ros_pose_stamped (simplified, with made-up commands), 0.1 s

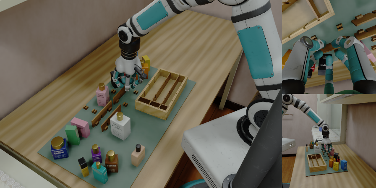R 529 248 851, 7 4 -100, 68 73 8, 31, tips 0 -23 147, 22 -8 146, 14 19 146, -13 19 147, -22 -7 147. Base. Camera -215 538 1545, 66 -31 -69, -42 -91 1
pose: {position: {x: 0.5293, y: 0.2479, z: 0.8512}, orientation: {x: 0.366, y: 0.930, z: 0.032, w: 0.022}}
gripper: {position: 0.0309}
thumb: {thumb_x: 0.0000, thumb_y: -0.0235, thumb_z: 0.1467}
index: {index_x: 0.0223, index_y: -0.0077, index_z: 0.1465}
middle: {middle_x: 0.0138, middle_y: 0.0189, middle_z: 0.1462}
ring: {ring_x: -0.0134, ring_y: 0.0192, ring_z: 0.1465}
little: {little_x: -0.0223, little_y: -0.0073, little_z: 0.1468}
base: {forward: 0.0000, left: 0.0000, turn_left: 0.000}

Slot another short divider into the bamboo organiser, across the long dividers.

pose: {position: {x: 0.5469, y: 0.2603, z: 0.8379}, orientation: {x: 0.446, y: 0.894, z: 0.047, w: 0.026}}
gripper: {position: 0.0312}
index: {index_x: 0.0221, index_y: -0.0077, index_z: 0.1465}
middle: {middle_x: 0.0138, middle_y: 0.0191, middle_z: 0.1462}
ring: {ring_x: -0.0134, ring_y: 0.0194, ring_z: 0.1465}
little: {little_x: -0.0220, little_y: -0.0069, little_z: 0.1468}
base: {forward: -0.0002, left: 0.0001, turn_left: 0.000}
